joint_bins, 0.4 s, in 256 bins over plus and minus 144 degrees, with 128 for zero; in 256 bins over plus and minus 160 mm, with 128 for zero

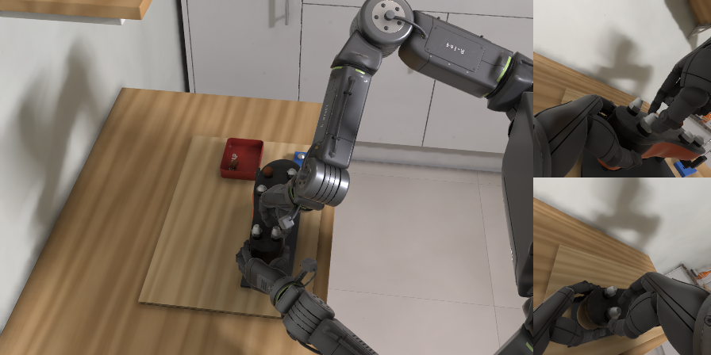R joints 113 11 -127 104 75 -77 132, 517 -64 161, 0 0 -100, 78 -63 0, 16, tips 12 19 104, 13 59 106, 5 36 61, -8 34 52, -18 33 49. L joints 18 14 -34 93 61 -29 41, 533 -57 107, -1 -97 -26, -100 1 0, 59, tips 13 -4 105, 17 -77 106, 3 -76 106, -11 -74 102, -23 -73 92. Torso joints 714. Base. Camera 408 816 1118, 10 -72 -68, -99 -14 0

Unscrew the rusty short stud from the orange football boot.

132 129 124 127 135 128 130 50 128 128 128 128 128 128 128 128 128 128 128 130 128 128 128 128 128 128 128 128 128 128 140 128 128 128 128 128 128 128 128 128 128 128 128 128 128 128 128 128 128 128
